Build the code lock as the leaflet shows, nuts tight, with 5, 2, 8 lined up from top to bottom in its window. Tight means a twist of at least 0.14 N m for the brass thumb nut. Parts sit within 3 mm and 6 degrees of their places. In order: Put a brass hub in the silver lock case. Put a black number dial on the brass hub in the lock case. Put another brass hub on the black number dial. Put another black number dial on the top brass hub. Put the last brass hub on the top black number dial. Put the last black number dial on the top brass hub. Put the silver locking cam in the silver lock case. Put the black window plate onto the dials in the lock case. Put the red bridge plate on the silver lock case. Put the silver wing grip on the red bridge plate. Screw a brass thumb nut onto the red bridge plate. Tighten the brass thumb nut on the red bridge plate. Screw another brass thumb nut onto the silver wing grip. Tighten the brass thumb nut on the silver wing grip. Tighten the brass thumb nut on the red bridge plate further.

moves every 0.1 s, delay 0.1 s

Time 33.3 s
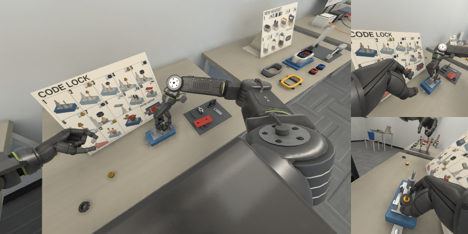C555 R486625325517588456409497459020t513517604i513561605m505538553r491536547l482535543e569579332 L436589290575564515519500402013t513479604i513442605m505464562r492466555l482467550e379561191

Rt499498500m500499506r500498506l501498505
Rm500500505r500500504l500500503
Rm500500504r500500502l500500503
Rr500500502l500500501
Rl500500501
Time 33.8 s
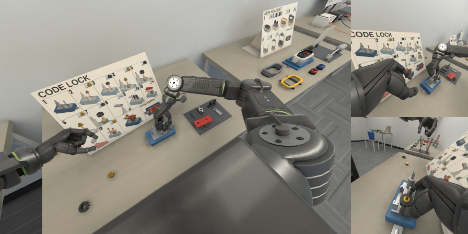C555 R486625325517588456409497459024t513514604i513565605m505536562r491534553l482534548e569579332 L436589290575564515520500402013t513479604i513442605m505464562r492466555l482467550e379561191

hold
Rr500500502l500500501
hold
R500498499
R500491499e500493503
R500480499e501485506
R501466500e503479507
R503456499499500500500e506474507
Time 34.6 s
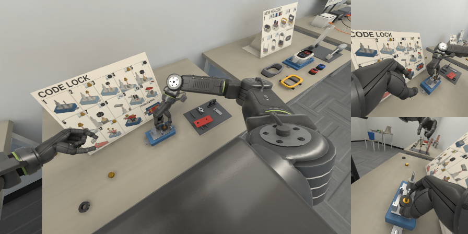C555 R486621324517588456409497459024t512514604i513565605m505536562r492534555l481534549e569576333 L436589290575564515519500402013t513479604i513442605m505464562r492466555l482467550e379561191

R511456498e512472504
R522463495
R540478492
R556494489
R563504488
